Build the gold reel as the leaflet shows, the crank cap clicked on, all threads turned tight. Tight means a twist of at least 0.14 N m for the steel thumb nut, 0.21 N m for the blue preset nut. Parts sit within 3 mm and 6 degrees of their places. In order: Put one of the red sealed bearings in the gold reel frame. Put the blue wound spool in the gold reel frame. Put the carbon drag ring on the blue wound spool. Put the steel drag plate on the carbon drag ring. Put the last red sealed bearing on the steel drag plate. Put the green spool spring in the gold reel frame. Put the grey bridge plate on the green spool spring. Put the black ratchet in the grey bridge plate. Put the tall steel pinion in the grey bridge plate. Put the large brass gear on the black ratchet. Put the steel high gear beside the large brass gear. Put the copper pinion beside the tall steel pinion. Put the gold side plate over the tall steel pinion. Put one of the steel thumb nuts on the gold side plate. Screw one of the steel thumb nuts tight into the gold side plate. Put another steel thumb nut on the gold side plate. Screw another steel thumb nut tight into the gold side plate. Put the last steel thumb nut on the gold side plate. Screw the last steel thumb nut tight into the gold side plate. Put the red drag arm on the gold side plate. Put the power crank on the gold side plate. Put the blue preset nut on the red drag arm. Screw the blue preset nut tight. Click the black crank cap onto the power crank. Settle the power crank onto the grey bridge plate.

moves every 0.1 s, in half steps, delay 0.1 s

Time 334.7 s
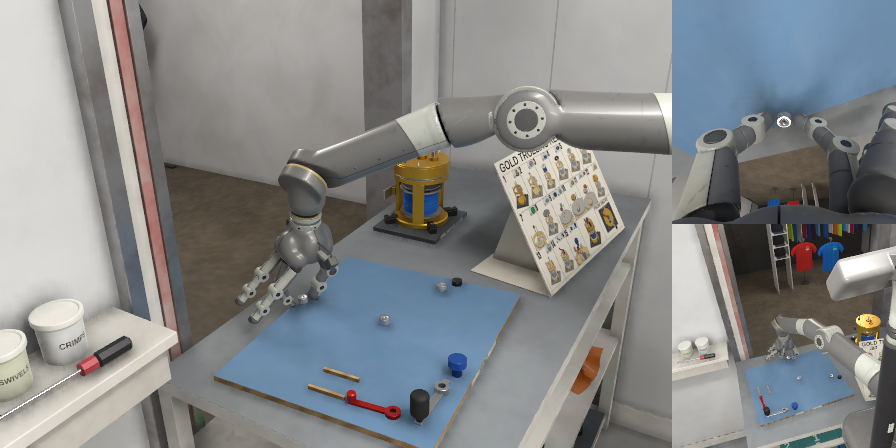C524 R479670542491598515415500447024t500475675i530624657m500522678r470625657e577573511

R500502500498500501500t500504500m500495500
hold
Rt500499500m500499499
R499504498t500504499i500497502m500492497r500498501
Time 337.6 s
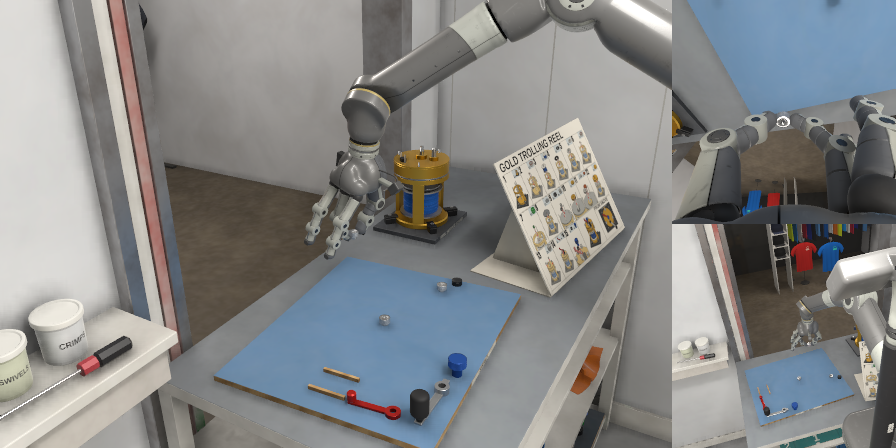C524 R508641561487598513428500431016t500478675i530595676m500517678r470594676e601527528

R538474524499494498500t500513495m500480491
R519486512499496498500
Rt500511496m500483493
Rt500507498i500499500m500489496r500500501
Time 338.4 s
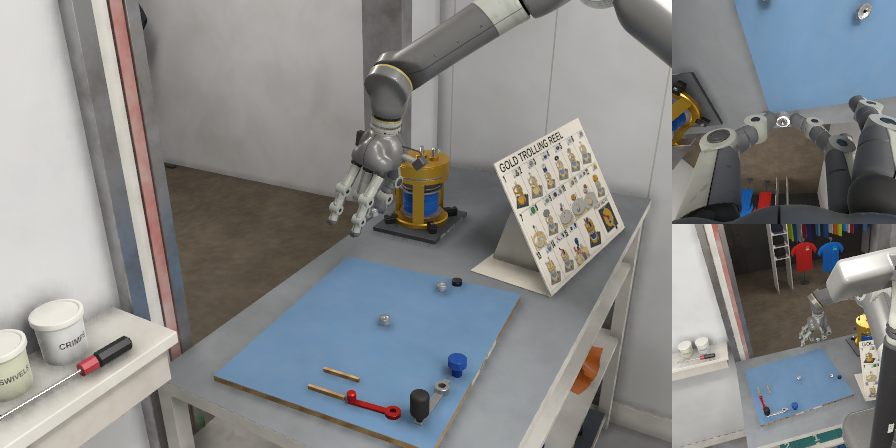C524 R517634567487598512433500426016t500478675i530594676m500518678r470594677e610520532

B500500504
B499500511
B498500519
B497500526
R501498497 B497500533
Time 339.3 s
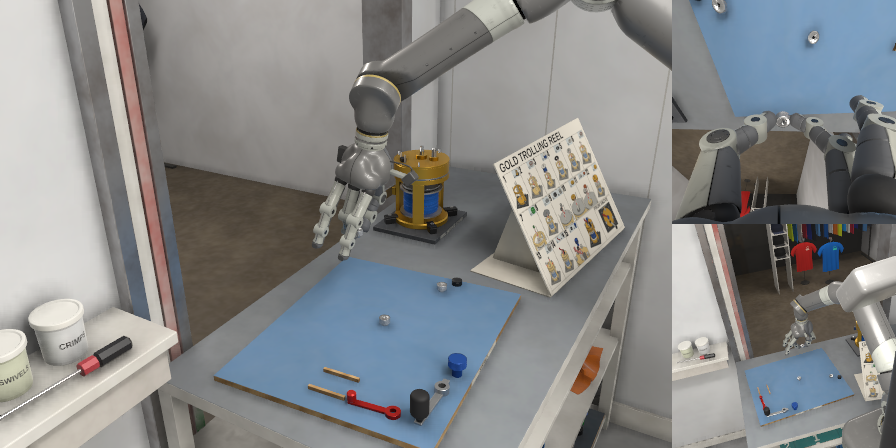C524 R507634540485598509444500417016t500478675i530595676m500518678r470594677e604520519

B494500564
B493500568
R501498498 B492500572
B492499576
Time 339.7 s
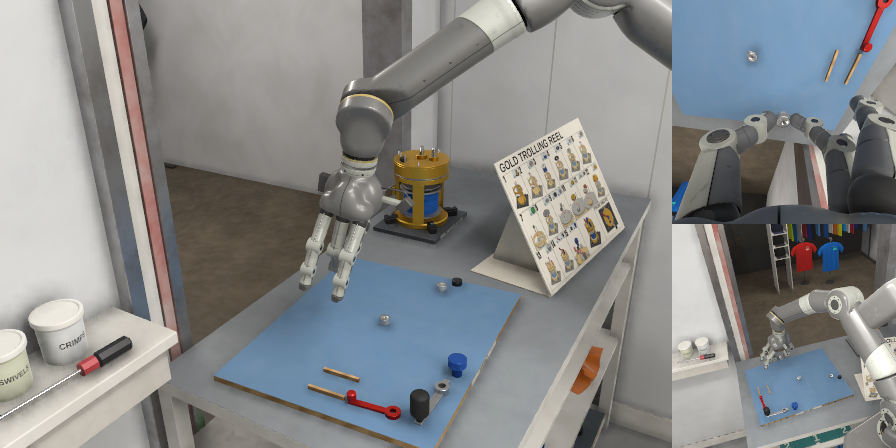C524 R500634504484598506461500408016t500478675i530595676m500518678r470594677e599520502

B492499579
B492499580
R500500500 B492499581
B491499583
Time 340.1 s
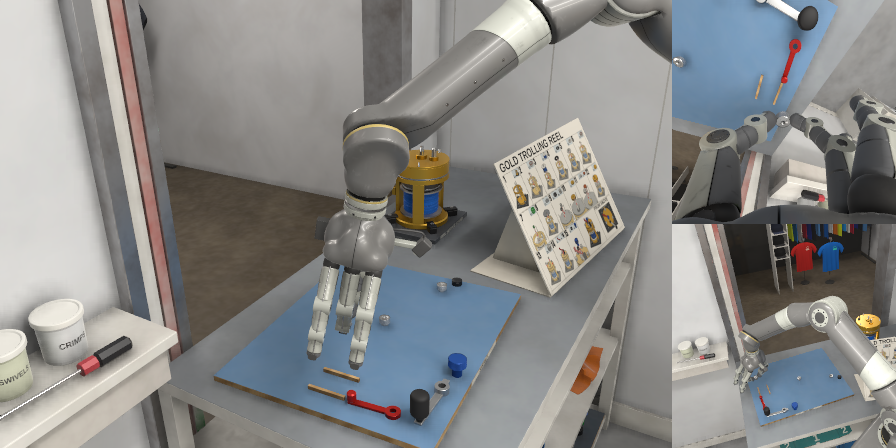C524 R502634458483598503484500401016t500478675i530595676m500518678r470594677e598520479

B491499583
B491499582
B492499580
B492499578
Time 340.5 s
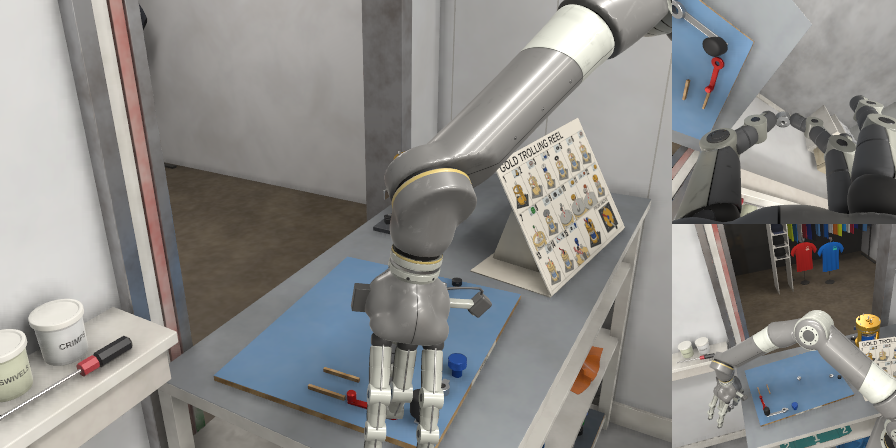C524 R516634411483598498510500400016t500478675i530595676m500518678r470594677e603520456

B492499575
B493499571
B493499567
B494499563
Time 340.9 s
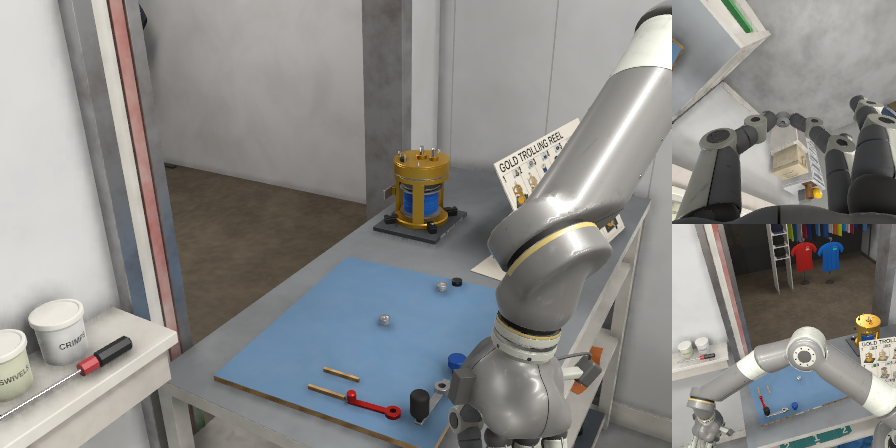C524 R538634372484598494533500405016t500478675i530595676m500518678r470594677e613520436

R499500502 B494499558
B495500552
B495500546
B496500539
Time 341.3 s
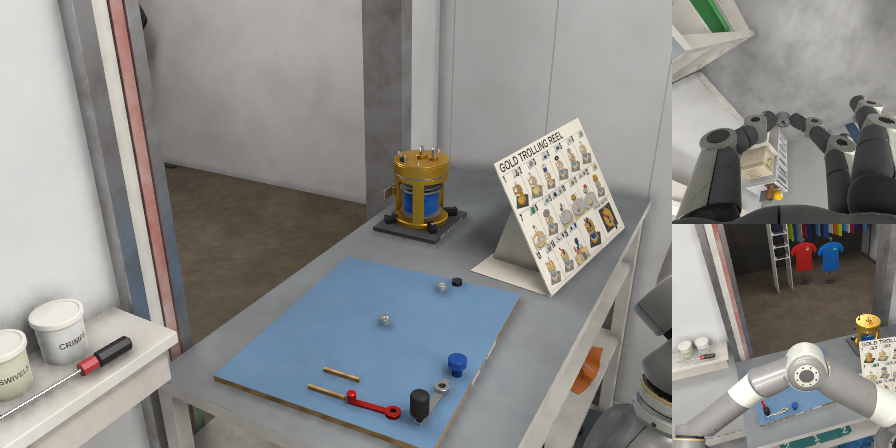C524 R561634347485598491549500413016t500478675i530595676m500518678r470594677e623520423

R500500503 B497500533
B498500526
R499500501 B498500518
R497498503 B499500510
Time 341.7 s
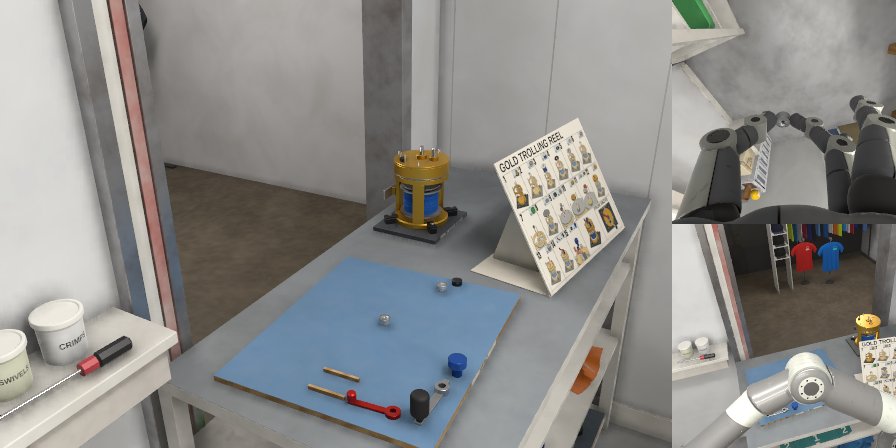C524 R576634334486598490558500419016t500478675i530595676m500518678r470594677e630520417

B499500502
B494500492
B486500479
R500498503 B478500464
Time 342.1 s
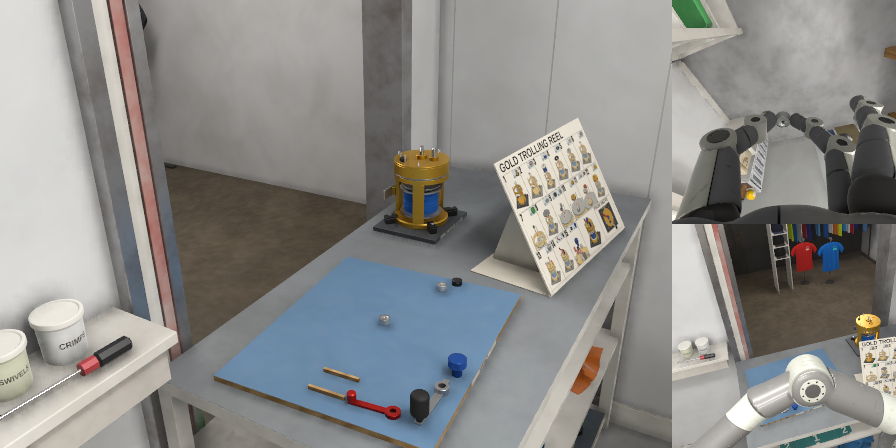C524 R578634334486598490559500419016t500478675i530595676m500518678r470594677e632520417

R498498504 B471501451
R499500504 B465502441
R499498504 B460502434
B456503430
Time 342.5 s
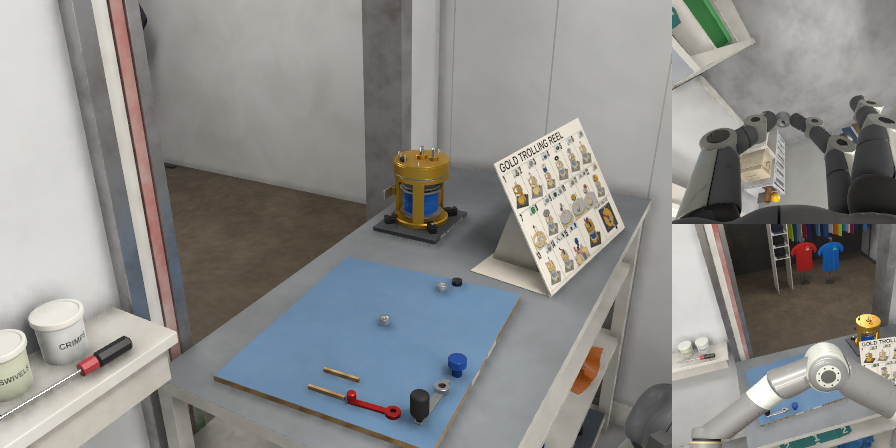C524 R569634360485599492547500412016t500478675i530595676m500518678r470594677e633520435

B454503426
R499500502 B454503426
B455503428
R500500500500502500500 B457503431
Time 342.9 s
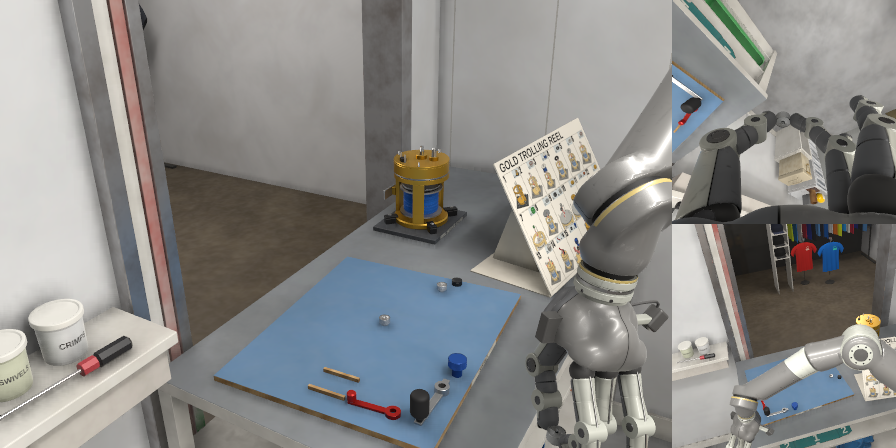C524 R562634405483598495527500404016t500478675i530595676m500518678r470594677e641520464

B462503439
B468502449
R499502496 B474502461
B481501472
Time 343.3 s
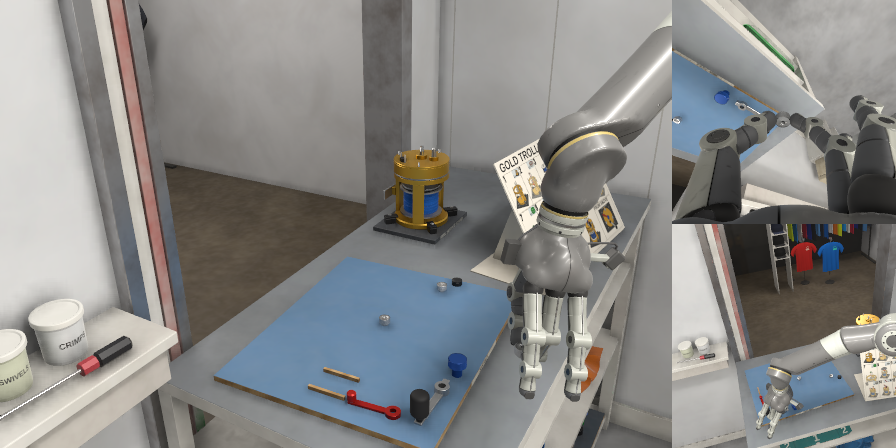C524 R564634445483598498507499400016t500478675i530595676m500518678r470594677e653520487

R501500498 B490501485
R499500496502498500500 B498501493
B504501490
B509501479
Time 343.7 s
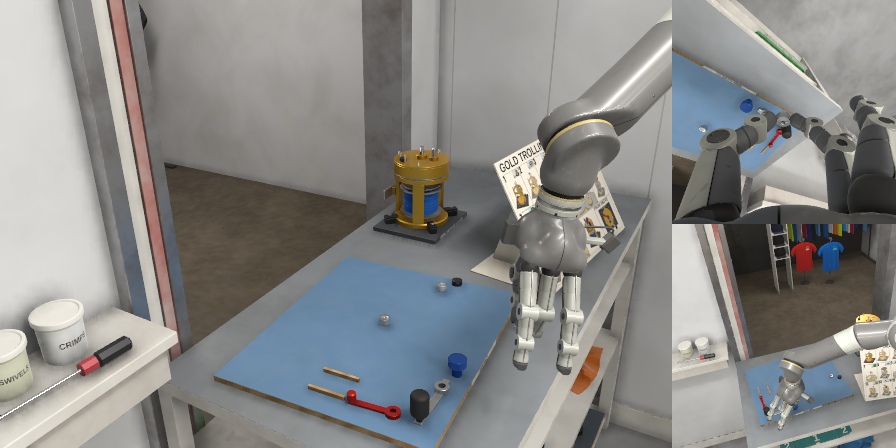C524 R566634455482598499502500400016t500478675i530595676m500518678r470594677e657520493

R499500504 B514500466
R499500506 B518500454
B521500445
R500500502 B525499438
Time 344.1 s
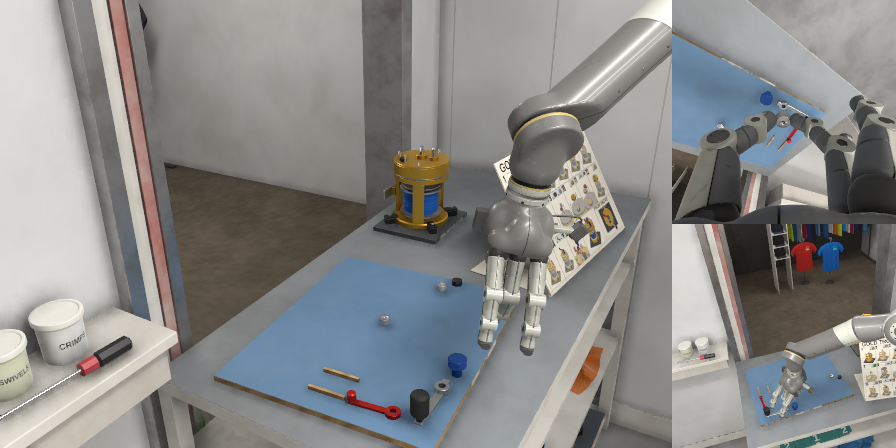C524 R557634471482598502493501400016t500478675i530595676m500518678r470594677e651520500

R500500502498502500500 B528499430
B529498425
B530498420
B532498420
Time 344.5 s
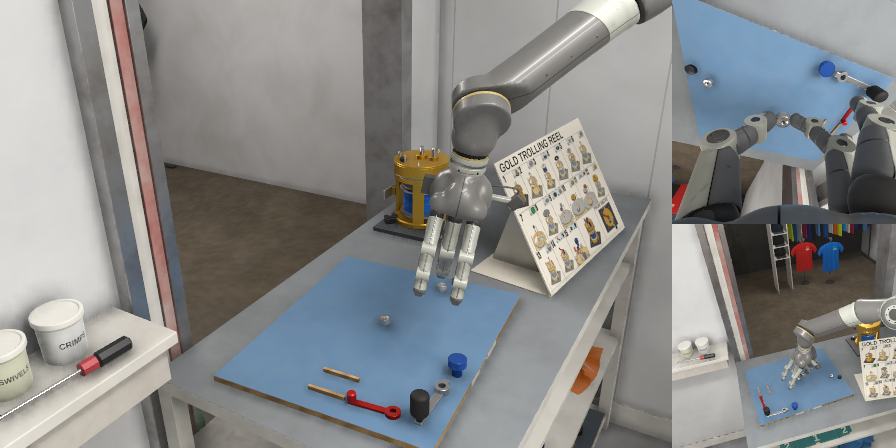C524 R543634509483598505473500404016t500478675i530595676m500518678r470594677e641520519

B532498420
B531498422
B529498426
B526498432
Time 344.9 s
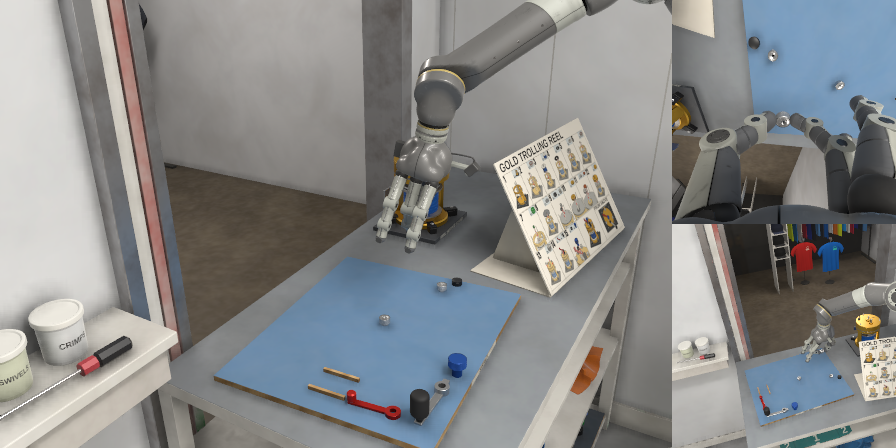C524 R536634556485598508451500413016t500478675i530595676m500518678r470594677e634520543

B523498440
B520499450
B517499461
R500500496 B512499471
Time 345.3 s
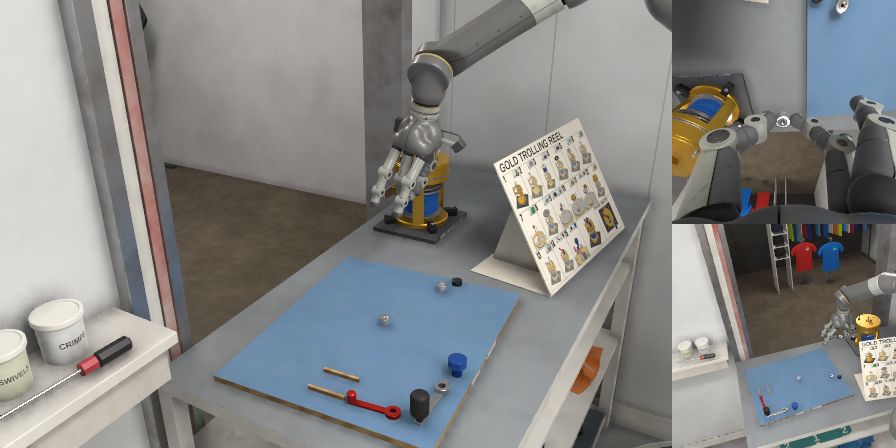C524 R540634593486598511436499423016t500478675i530595676m500518678r470594677e634520562

B507499483
R500498496502498499500
hold
hold
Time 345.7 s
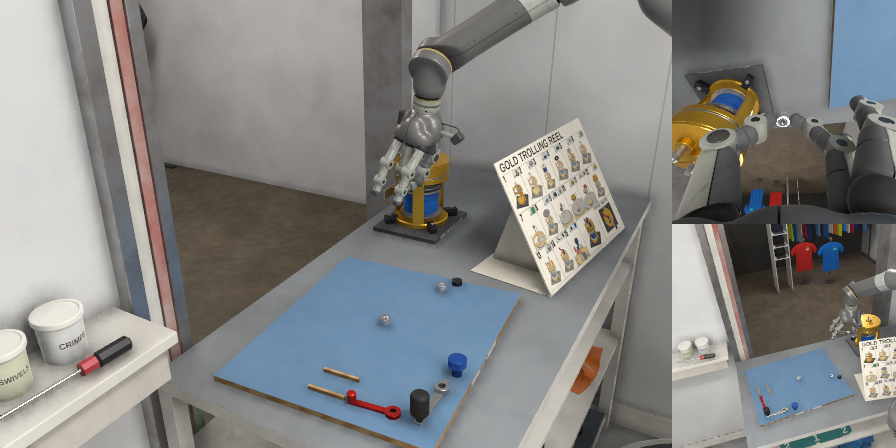C524 R542634605487598512432500427016t500478675i530595676m500518678r470594677e634520568

hold
hold
hold
R500488500 B500500500
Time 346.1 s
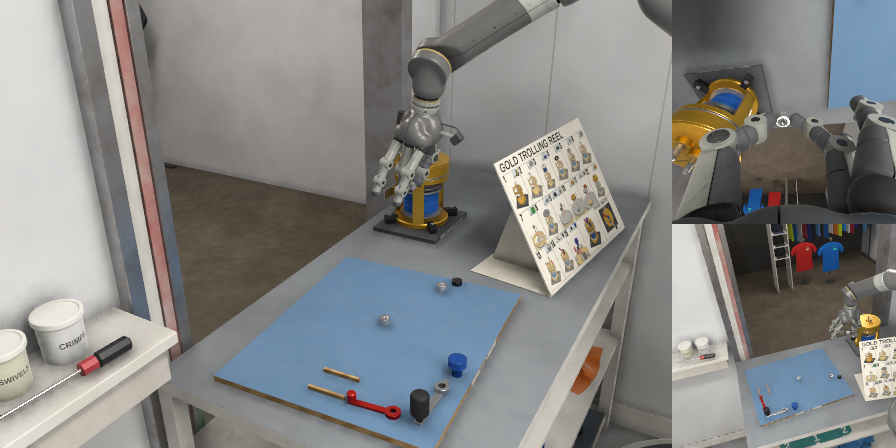C524 R542634604487598512432500426016t500478675i530595676m500518678r470594677e633520568

R502474503
R506454515500496500500
R511438531500492500500
R521440562500486500500t500507498m500490496r500500499
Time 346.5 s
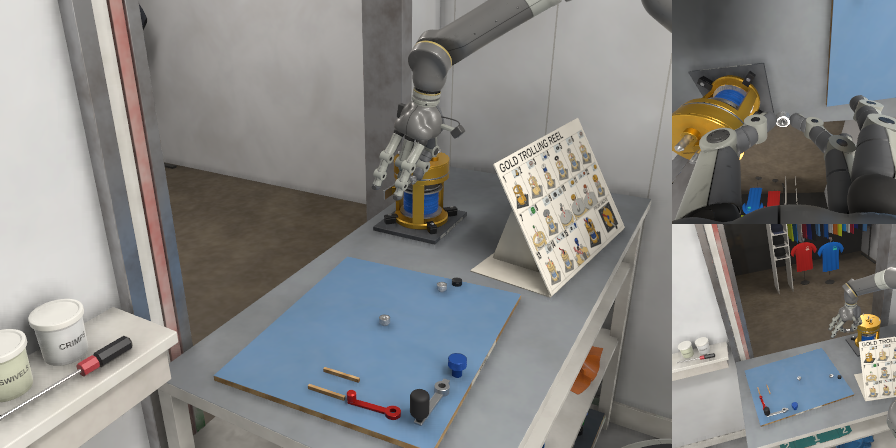C524 R542628605487598512433500425016t500478675i530595676m500518678r470594677e635518567

R526452587500482500500t500508498m500488496
R514466606500480500500t500509497m500486495
R499478610500480500500t500510496m500484493r500501500
R486492597499484498500t500512496m500481493
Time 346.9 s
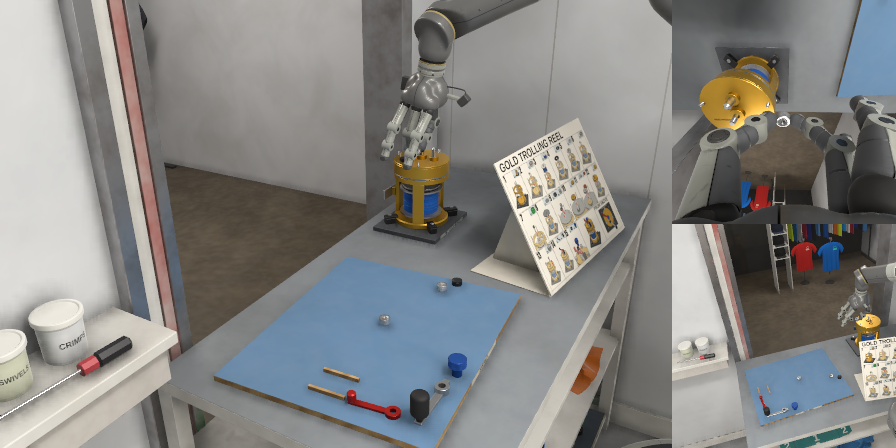C524 R546617623485598510444500417016t500478675i530595676m500518678r470594676e640519574

R479496582500488500500t500513495m500480491
R477500574501490502500
R479510566503492501500
R483520557503492501500m500480492
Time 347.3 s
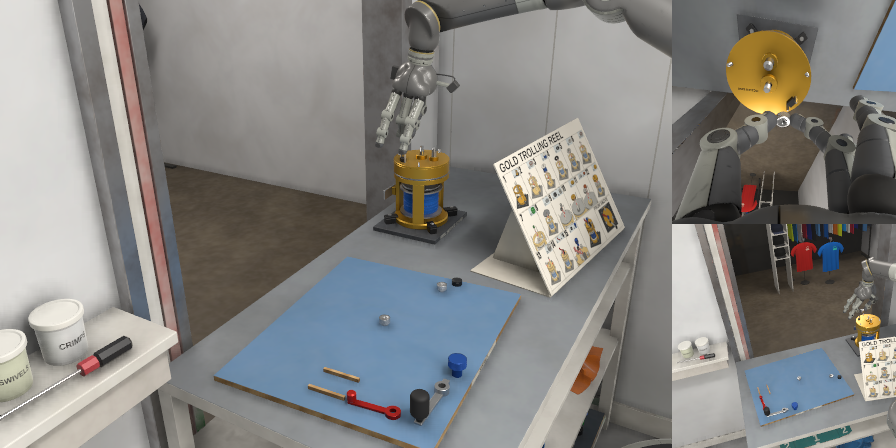C524 R542616642485599508453500412015t500479675i530595676m500517678r470595676e634535582

R487524536
R494524517t500512496m500481492
R498516504t500511496m500483493
R500506500500500500500t500507498i500499500m500489496r500499500
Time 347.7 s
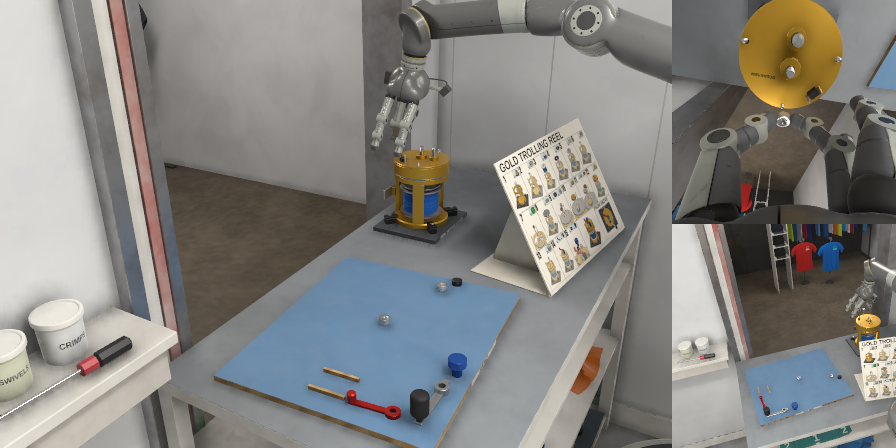C524 R539621650484598508456500410015t500479675i530595676m500517678r470595676e628549585

R500500500t500505498m500491497
hold
Ri500501500
R500504500r500501500
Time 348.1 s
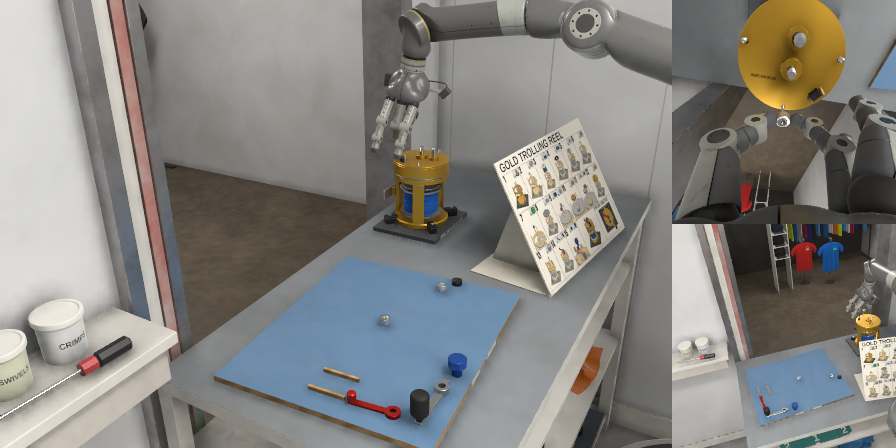C524 R539622650485599507456500410016t500478675i530593677m500518678r470593677e628550585

R500510500
R500516500
R500516500
R500516500
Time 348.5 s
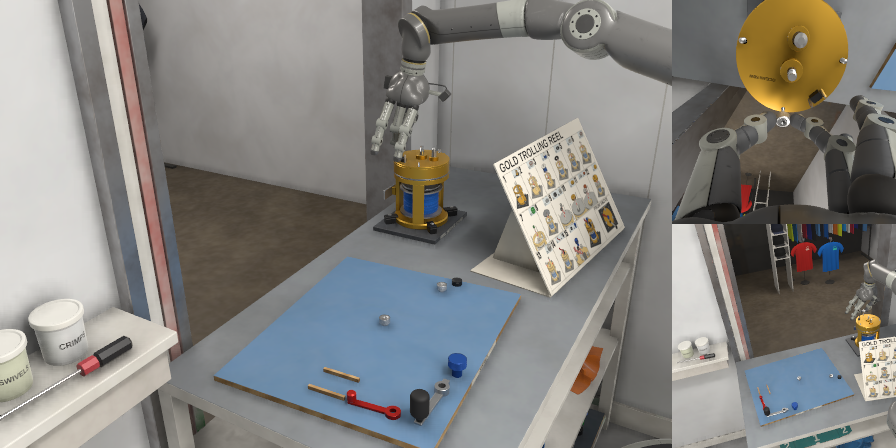C524 R539624650485599508456500410016t500478675i530595677m500518678r470595676e628551585

R500516500
R500510500
hold
R500500500500520500500
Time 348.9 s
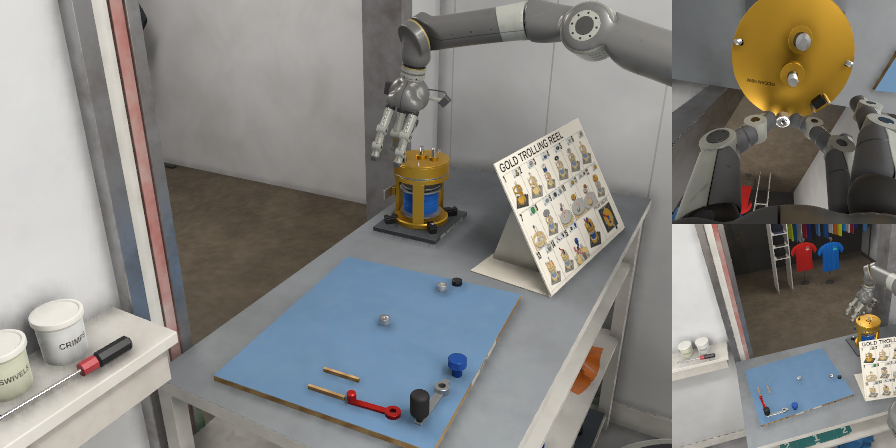C524 R539627650485599508456500410016t500478675i530595677m500517678r470595676e628551585

R497502499500548500500
R496500498502564499500t500507498m500490496
R496500498502568499500t500509497m500488495
R497502499500568500500t500510497m500486495
